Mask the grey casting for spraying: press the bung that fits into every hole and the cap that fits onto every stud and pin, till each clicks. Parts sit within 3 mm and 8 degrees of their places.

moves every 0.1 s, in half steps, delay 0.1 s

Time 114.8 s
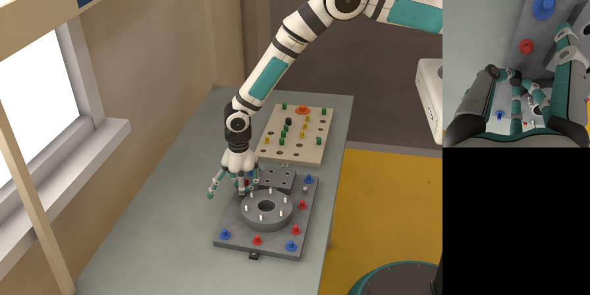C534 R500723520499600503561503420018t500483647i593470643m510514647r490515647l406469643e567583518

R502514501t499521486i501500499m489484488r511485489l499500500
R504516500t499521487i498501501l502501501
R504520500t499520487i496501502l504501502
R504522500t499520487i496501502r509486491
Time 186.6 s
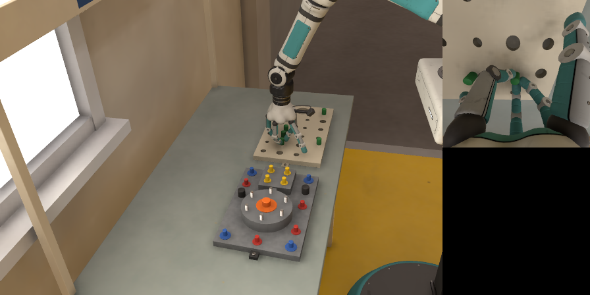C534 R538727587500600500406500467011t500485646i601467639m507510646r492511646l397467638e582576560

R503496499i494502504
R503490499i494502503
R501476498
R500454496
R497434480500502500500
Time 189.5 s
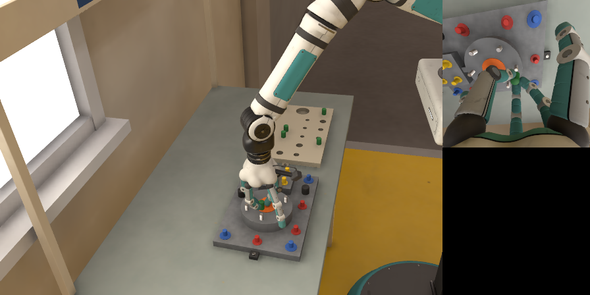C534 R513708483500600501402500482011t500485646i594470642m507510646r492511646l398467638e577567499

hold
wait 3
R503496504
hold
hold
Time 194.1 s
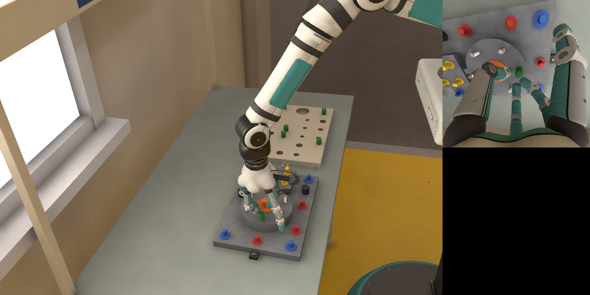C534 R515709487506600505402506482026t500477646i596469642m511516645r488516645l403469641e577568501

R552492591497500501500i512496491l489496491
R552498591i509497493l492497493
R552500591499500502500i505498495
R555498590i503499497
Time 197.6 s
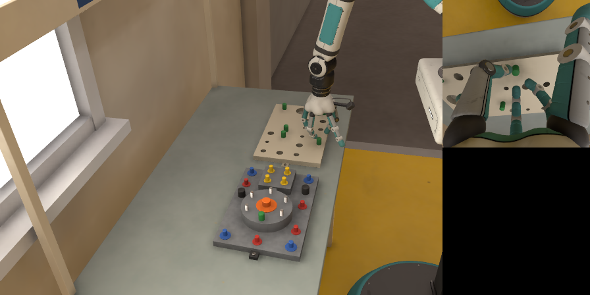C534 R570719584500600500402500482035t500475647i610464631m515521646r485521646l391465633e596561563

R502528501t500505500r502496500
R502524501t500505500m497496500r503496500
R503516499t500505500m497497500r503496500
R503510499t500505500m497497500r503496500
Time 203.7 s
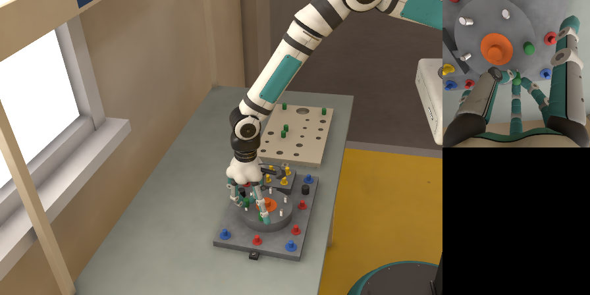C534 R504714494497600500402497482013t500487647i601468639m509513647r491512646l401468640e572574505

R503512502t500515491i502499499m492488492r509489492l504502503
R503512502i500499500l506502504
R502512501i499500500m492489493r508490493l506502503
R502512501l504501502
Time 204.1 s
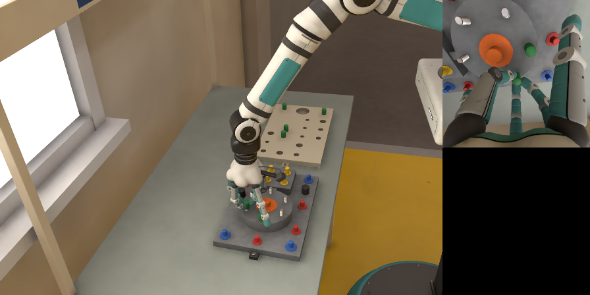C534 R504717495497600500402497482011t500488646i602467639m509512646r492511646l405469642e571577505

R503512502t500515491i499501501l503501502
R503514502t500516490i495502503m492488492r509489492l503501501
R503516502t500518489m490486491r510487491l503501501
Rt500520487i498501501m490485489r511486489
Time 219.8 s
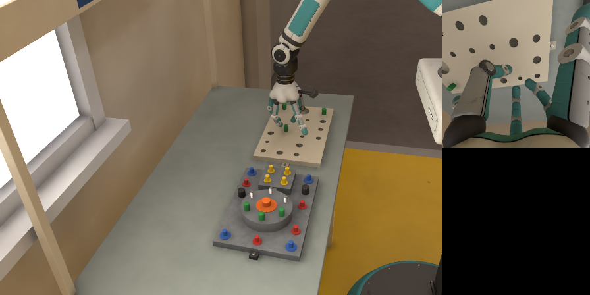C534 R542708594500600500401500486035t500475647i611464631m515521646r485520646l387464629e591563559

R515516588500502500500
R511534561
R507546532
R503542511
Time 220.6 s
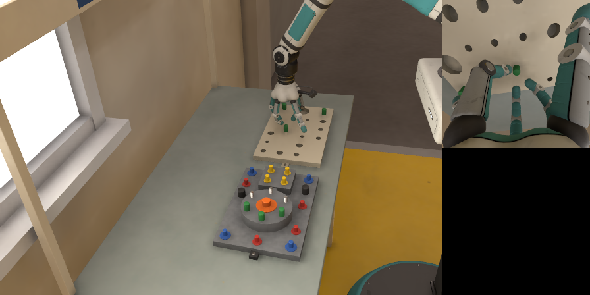C534 R544719609500600500401500487035t500475647i611464631m515521646r485520646l387464629e591574569

hold
hold
hold
R502500497
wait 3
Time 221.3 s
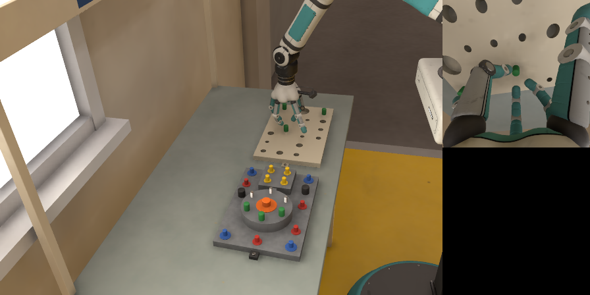C534 R544719608500600500401500487035t500475647i611464631m515521646r485520646l387464629e590574569

R501512498t500504500i502499498m499497500r502497500
R500526500t500505500m498496500r503496500
R500528500t500505500
R503522499t500505500m497496500r503496500
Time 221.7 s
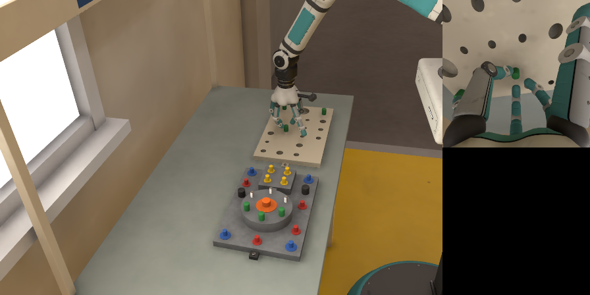C534 R544724608500600500401500487026t500480647i611464631m513518646r487517647l387464629e589578570

R503516499t500505500m497496500r503496500
R503510499t500505500m497496500r503496500
Rt500505500m497496500r503496500
Rt500505500m497496500r503496500
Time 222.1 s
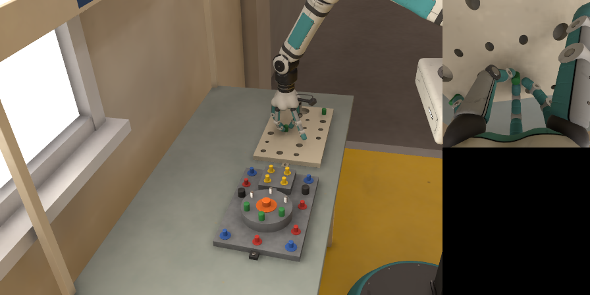C534 R544726608500600500401500487017t500485647i611464631m510514647r490513647l387464629e588580571

R501498498t500505500m497496500r503496500
Rt500500499m497496499r500500499
Rt500504497m498498498r503497497l501500500
R501494498t500507495i498501502m497496497r504495496l504501503
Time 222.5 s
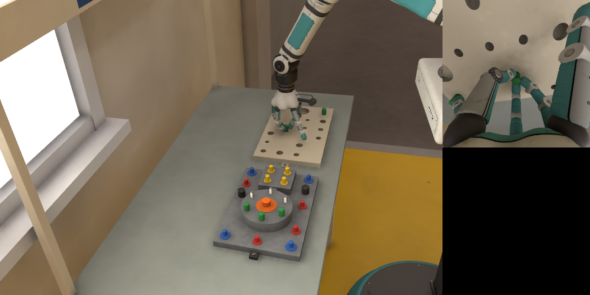C534 R544726608500600500401500487013t500486647i611464631m509512647r491512647l388464630e588580571

R501486498t500506497i496501503m499498498r503496498l506502505
R502464497t500505498i496501504l506502505
R499444490l505501504
R491426472i496501503l506502504
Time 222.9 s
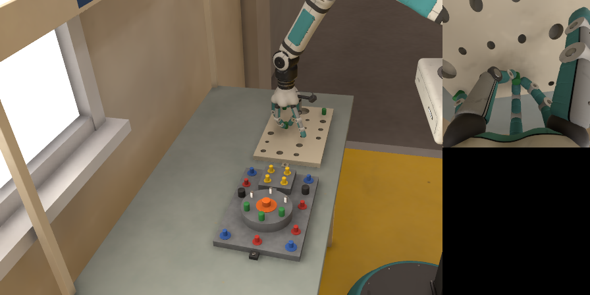C534 R544719608500600500401500487013t500487647i607465634m509512646r491512647l394466635e590574569

R484420450m498497498l505502504
R476432429l505502503
R471452413t500505497i496502503l504501503
R467472404t500506497i495502503r503495497l505501503
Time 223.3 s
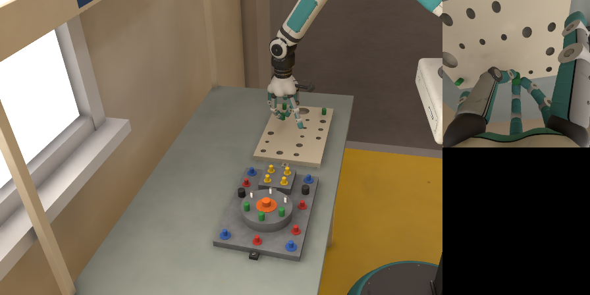C534 R539705593500600500401500487012t500487647i603466637m509512646r491512647l400468639e591562558

R466486401i495502503l504501503
R466496401i495502503m497496498l505502503
R466498401i495502503
R464498400
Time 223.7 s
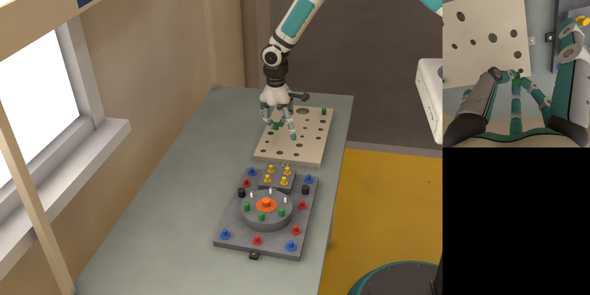C534 R531704571500600501401500487012t500487647i597469641m508512646r491512647l405469642e587560546

R466498401
R466498401
R466498401
R466498401
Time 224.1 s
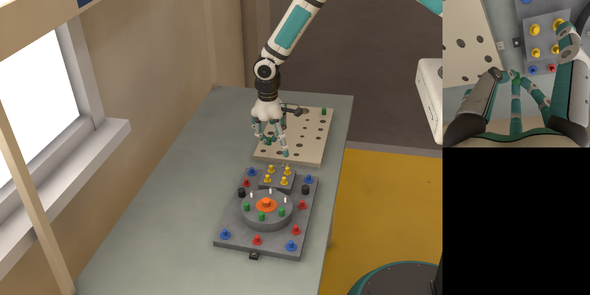C534 R523704549500600501401500487012t500487647i595470642m508512646r491511647l405470642e582560534

R466500401
R466500401i499500501m498496498r504496498l501500501
R467500404
R468500406
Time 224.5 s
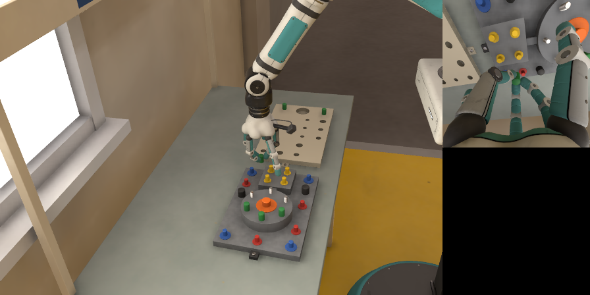C534 R515704527500600501401500487012t500487647i594470643m508512646r491512647l406470643e579562523

R471504413
R475506426
R481510444
R487512465
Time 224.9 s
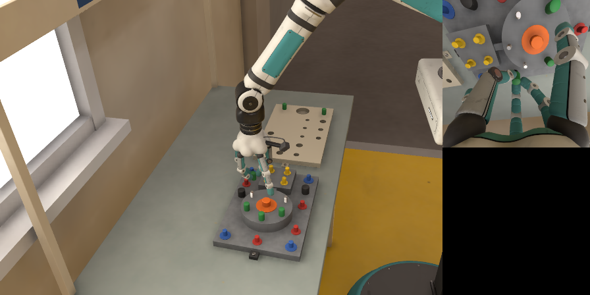C534 R509706511500600501401500487012t500487647i594470643m509512646r491512647l406470643e576566514

R495512481
R499506493
hold
hold
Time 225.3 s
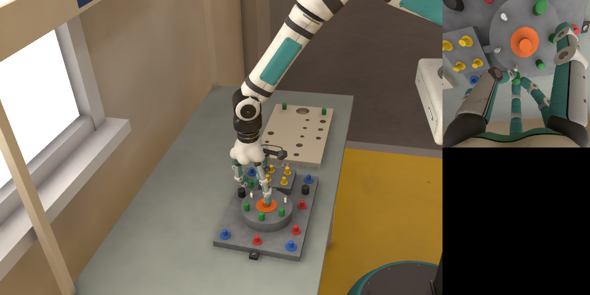C534 R508708508500600500401500487012t500487647i594470643m509512646r491512647l406470643e575568512

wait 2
R503498504
hold
R503498504
hold
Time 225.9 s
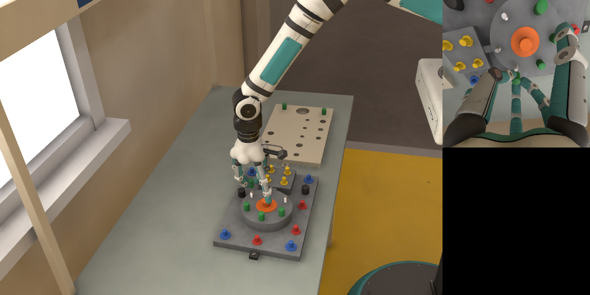C534 R508708508500600500401500487012t500487647i594470643m509512646r491512647l406470643e575568513

hold
hold
R503506502
R503514502499500502500
R502518501
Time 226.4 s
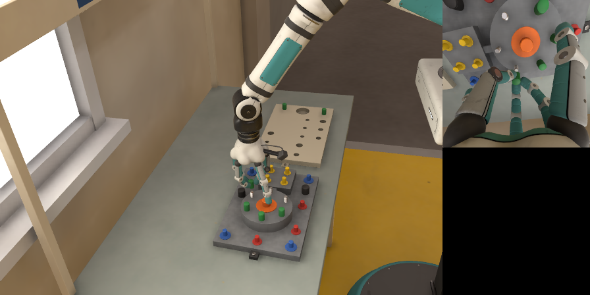C534 R508710508500600500401500487012t500487647i594470643m509512646r491512647l406470643e574569513

R502516501
R502512501
R502506501
R503506502
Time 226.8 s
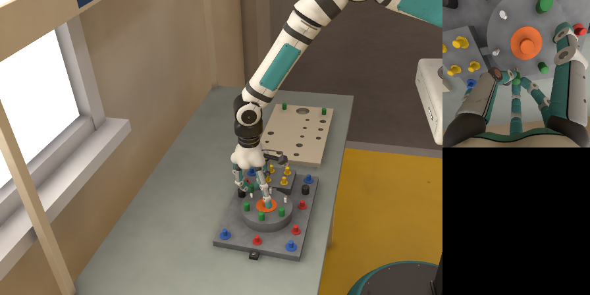C534 R508713508500600500401500487012t500487647i594470643m509512646r491512647l406470643e573571513

R503504502
R502502501
hold
hold
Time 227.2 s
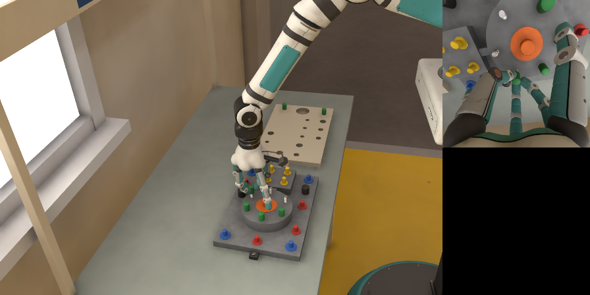C534 R508714508500600500401500487012t500487647i594470643m509512647r491512647l406470643e573572513

hold
R503504502t500510494i501499499m495492495r506491494l498499499
R503510502t500517490m492487491r510486490l499499499
R502512501t500521486i499500500m490484488r512484487l501500500
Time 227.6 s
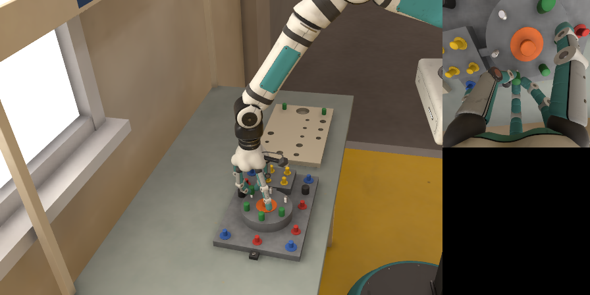C534 R508715508500600500401500487011t500487646i594469643m509511646r491511647l405469643e572573513

R502512501i497501501l502501501
R502512501i496502502m489486489l504502502
R502514501
R503514502i498501501l503501502
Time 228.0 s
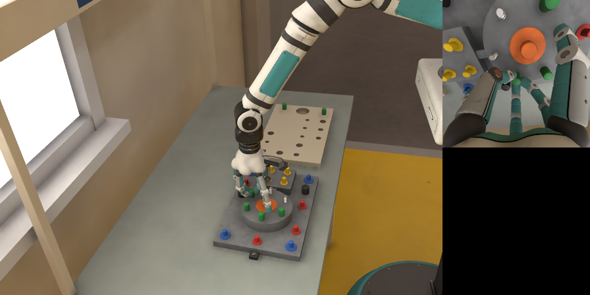C534 R508718508499600500401499487010t500488646i591471644m509510645r492510646l409471644e571575512

R503514502
R502514501
hold
R503506502
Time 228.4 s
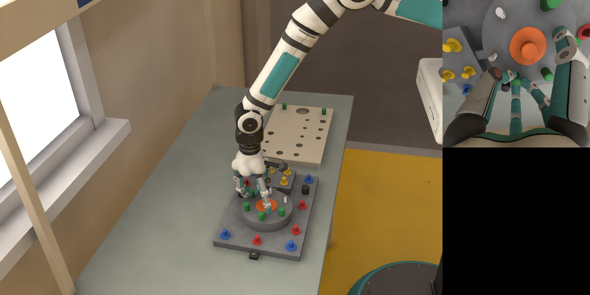C534 R508718508499600500401499487010t500487646i590471645m509510645r492510645l410471645e571575512

R503500502i499500500m489488491r512487490
R502494501
R502490501
hold
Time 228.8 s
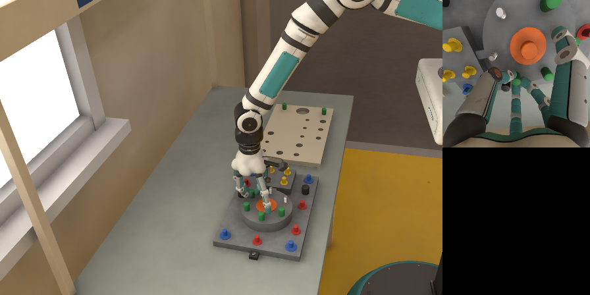C534 R508718508500600500401500487010t500487646i589471645m509510646r492511646l410471645e571575513

R502492501
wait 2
R502496501t500511494m494493495r506492495
R502498501t500501500m500499500r500499500
Rt500499500m500501500r500501500
R502494501m500501500r500501500
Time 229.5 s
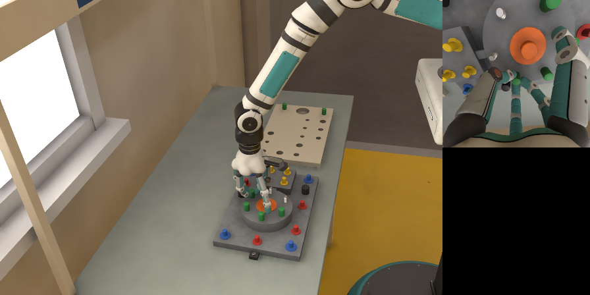C534 R508718508499600500401499487013t500486647i589471645m509511646r491511647l410471645e571574512

R502486501t500500499m500501500
R504474505t500500499i502500499m501501500r500501500l499500499
R514462517t500496499i504499498m503504500r497504499l496499498
R522456535500502500500t500491499i514496493m505507500r495507499l487496492
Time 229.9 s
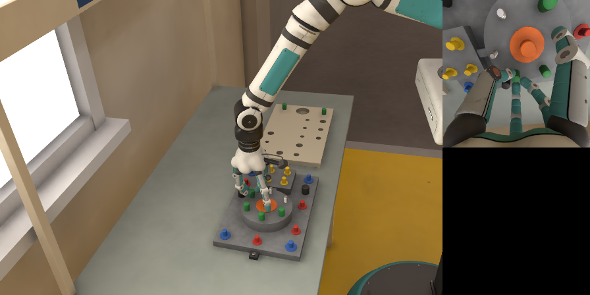C534 R508714509499600500401499487015t500485647i590471644m510512646r491512647l410471645e573570513

R537466560t500490500i514495492m505508500r495508500l485495490
R550482583500502500500i516494489l485495489
R558492592i511496491r498503501l489496491
R557496594500502500500i509497493l493497494
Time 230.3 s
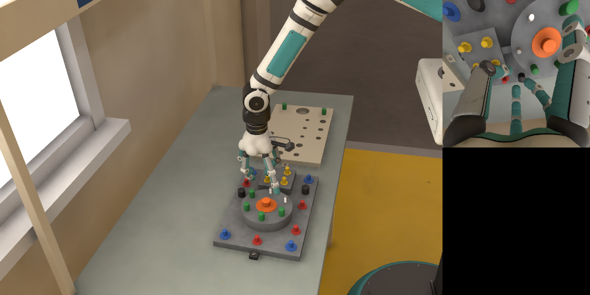C534 R516708523499600500401499489034t500475646i606466635m515520646r486520646l394466635e578562522

R557498591l495498496
R558498592501502498500
R558498592
R558500592501502498500
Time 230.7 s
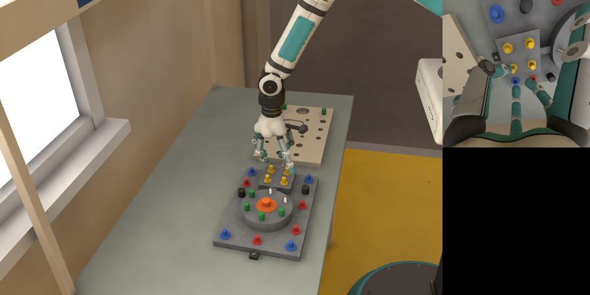C534 R529708543499600499401499490035t500474646i612463629m515521646r485520647l388463629e583558534

R557498591
R557498591502504501500
R557500591
R557498591501502498500i500500499
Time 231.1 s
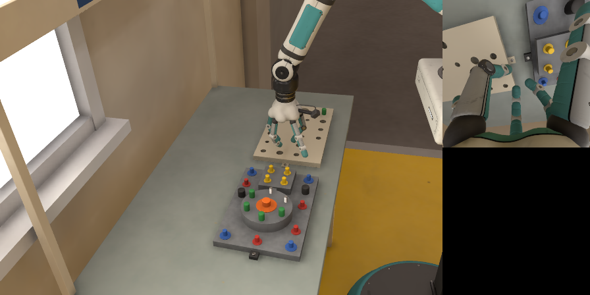C534 R541708563499600500400499492035t500474646i612463630m515521646r485520647l388463630e589557545

R557498591501502498500
R557498591i501500499
R557498591500502500500
R557498591500504500500
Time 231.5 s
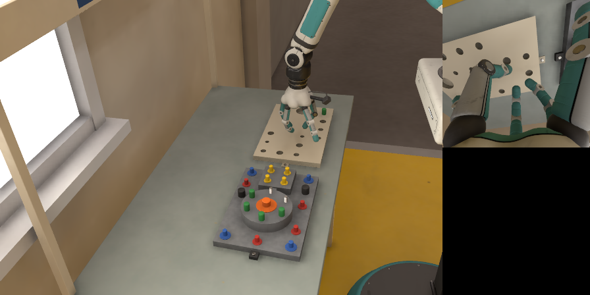C534 R553708583499600499400499493035t500474646i613463629m515521646r485520647l388463630e596556557

R557500591
R557498591503502499500
R558498590
R556498589501502498500
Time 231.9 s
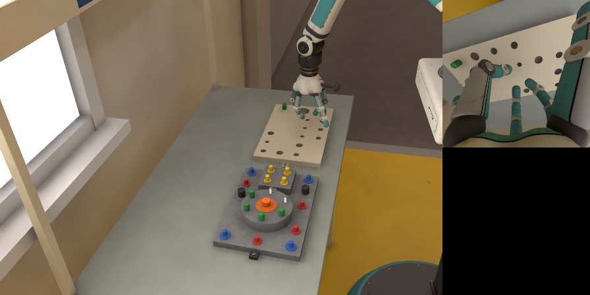C534 R565708603499600500400499495035t500474646i613463629m515521646r485520647l388463630e603558568

R558500590
R555500590503502499500
R553510585
R548522575500502500500
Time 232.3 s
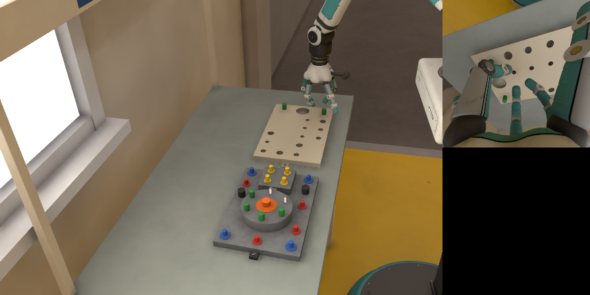C534 R577708623500600500400500496035t500474646i613463629m515521646r485520647l388463630e611562577

R534534554500504500500
R521542532
R511536513
R505524503
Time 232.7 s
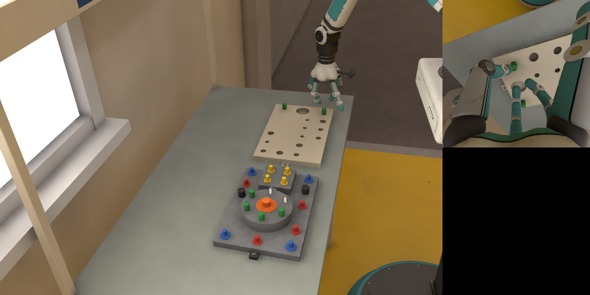C534 R583717634500600499400500498035t500474646i613463629m515521646r485520647l388463630e612570585

R503510499
hold
hold
hold
hold
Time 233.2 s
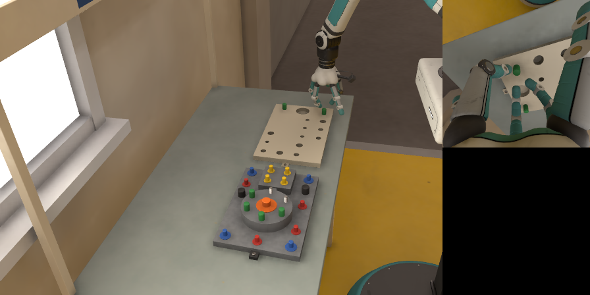C534 R584719634500600500400500498035t500474646i613463629m515521646r485520647l388463630e612571585

hold
R501498494
hold
R500498496
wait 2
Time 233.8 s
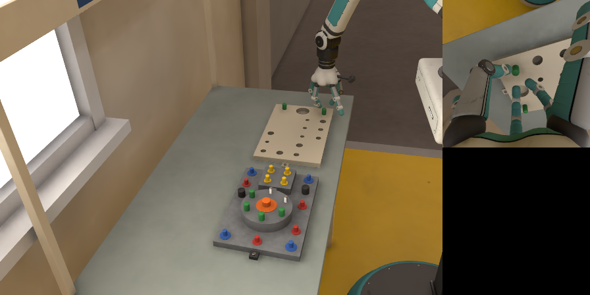C534 R583719634500600500400500498035t500474646i613463629m515521646r485520647l388463630e612571585

R501512498t500501500m499499500r501498500
R503526499t500505500m497497500r503496500
R503528499r503496500
R501522498t500505500m497497500r503496500
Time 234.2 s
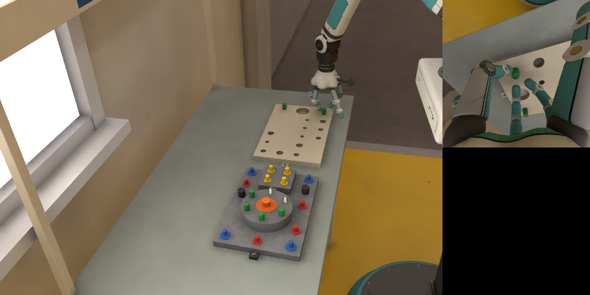C534 R583724634500600500400500498029t500478647i613463629m513519646r487518647l388463630e611575587

R502516497t500505500m497496500r503496500
R502510497t500505500r503496500
Rt500505500m498496500r503495500
Rt500505500m497496500r504495500
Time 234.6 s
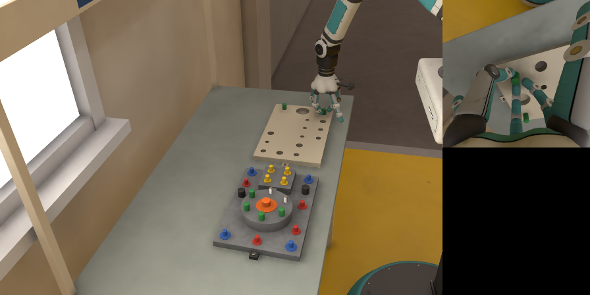C534 R584727634500600500400500498018t500484647i613463629m511515646r490513647l388463630e610577587

Rt500505500m497496500r504495499
Rt500500499m497496500r501499499
Rm497496500
R501494498t500501499m499499500r501497499
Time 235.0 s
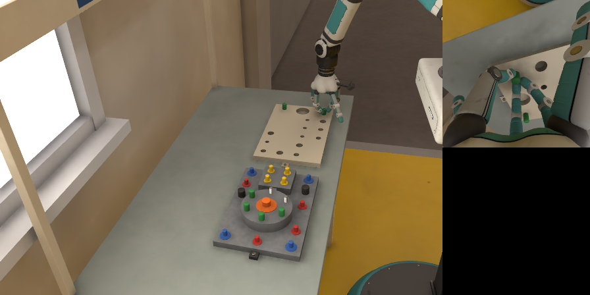C534 R583727634500600500400500498014t500484647i613463629m508511647r491512647l388463630e610577587

R501484498t500507498i498501502m499498498r503495498l501501501
R501464494i494502505r504495498l505502504
R500442488l506502505
R492424470i494502505m498497498r503495497l506502505
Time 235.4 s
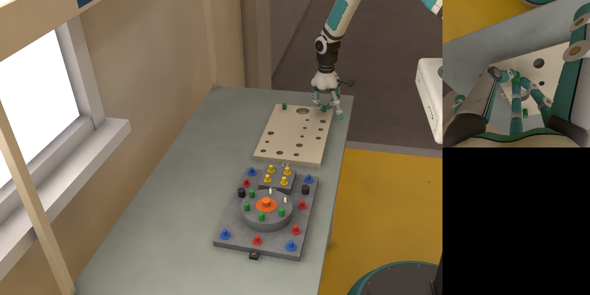C534 R583719633500600500400500498012t500486647i609465633m508511646r492512648l392465633e612571585

R481420448i494502504l506502504
R472434427i494502504r503494497l506502504
R467454411i494502504m497497498l506502504
R465472403t500506497m497496498r503494497
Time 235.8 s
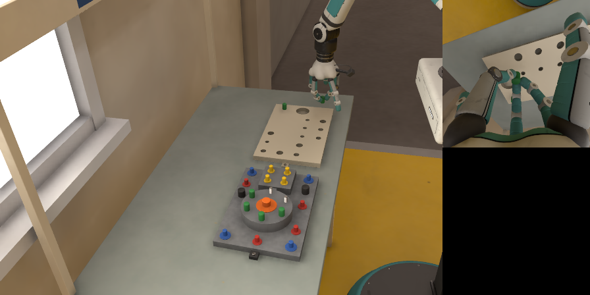C534 R577706618500600500400500498011t500486647i602467637m508511646r493512648l398467638e610558573

R463486402i496501503l504501503
R464494400i496501503l504501503
R463498399i496501503l505501503
R463498399i495502503l505501503
